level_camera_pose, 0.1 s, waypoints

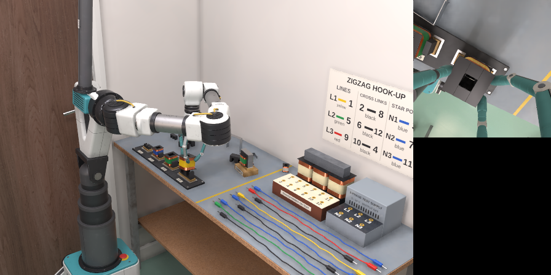R -66 935 1821, -3 99 -11, 59 -7 -80, 52, tips 0 -56 199, 18 10 199, -18 10 200. Base. Camera 1837, 0 42 91, 100 0 0
R484734705497599489559493420052t500500500i500500500m500500500 B500500500

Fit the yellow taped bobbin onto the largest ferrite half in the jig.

R483736703500600508559506419037t500516499i493488496m507487496
